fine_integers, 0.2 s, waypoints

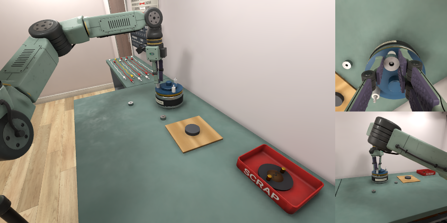R 781 85 130, 0 0 -100, 87 49 0, 23. Base. Camera 319 -465 403, 58 61 -54, 71 -70 -4
78076,8520,13004,15804,27136,-34,2274,0,0,0

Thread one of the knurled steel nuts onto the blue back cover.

78075,8520,12804,17375,26159,-34,1849,-4,2,1
